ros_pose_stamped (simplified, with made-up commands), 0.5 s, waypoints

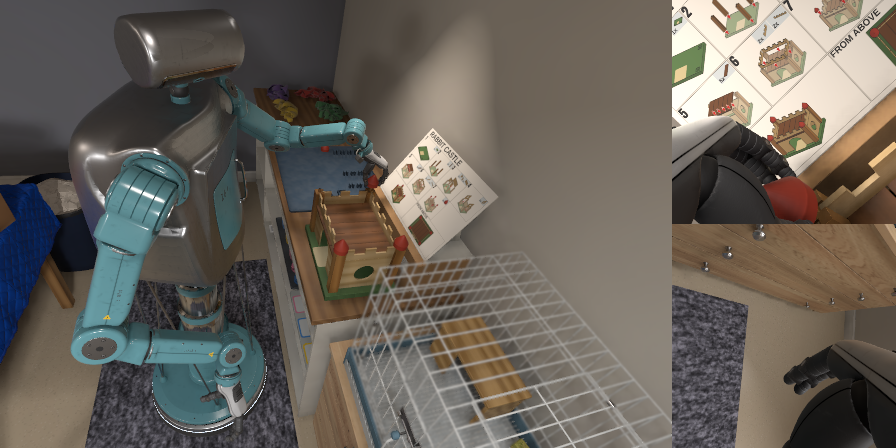R 156 -361 732, -53 -18 -83, 74 -57 -35, 96, tips 15 -12 123, 21 106 124, 4 106 125. L 553 370 1050, 1 0 -100, -96 -27 0, 35, tips 15 -22 124, 21 -72 125, 3 -74 125. Base. Camera 320 -733 1774, 9 75 -65, 99 1 15
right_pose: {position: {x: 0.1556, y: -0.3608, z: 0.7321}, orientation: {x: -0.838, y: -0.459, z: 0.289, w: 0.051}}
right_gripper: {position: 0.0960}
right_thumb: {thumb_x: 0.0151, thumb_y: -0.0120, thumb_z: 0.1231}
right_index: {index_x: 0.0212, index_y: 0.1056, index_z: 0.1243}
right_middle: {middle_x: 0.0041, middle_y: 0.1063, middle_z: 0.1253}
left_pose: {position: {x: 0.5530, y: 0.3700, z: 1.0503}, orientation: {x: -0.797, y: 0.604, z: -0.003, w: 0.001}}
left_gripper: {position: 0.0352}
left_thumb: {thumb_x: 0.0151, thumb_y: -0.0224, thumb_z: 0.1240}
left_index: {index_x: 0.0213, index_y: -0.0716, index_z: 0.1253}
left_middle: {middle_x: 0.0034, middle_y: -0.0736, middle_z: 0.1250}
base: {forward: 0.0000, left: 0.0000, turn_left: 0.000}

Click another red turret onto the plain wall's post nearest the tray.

right_thumb: {thumb_x: 0.0150, thumb_y: -0.0120, thumb_z: 0.1231}
right_middle: {middle_x: 0.0040, middle_y: 0.1063, middle_z: 0.1253}
left_pose: {position: {x: 0.5535, y: 0.3672, z: 1.0439}, orientation: {x: -0.797, y: 0.604, z: -0.017, w: 0.011}}
left_gripper: {position: 0.0207}
left_thumb: {thumb_x: 0.0161, thumb_y: -0.0416, thumb_z: 0.1191}
left_index: {index_x: 0.0208, index_y: -0.0594, index_z: 0.1226}
left_middle: {middle_x: 0.0038, middle_y: -0.0667, middle_z: 0.1233}
base: {forward: 0.0001, left: 0.0000, turn_left: 0.000}
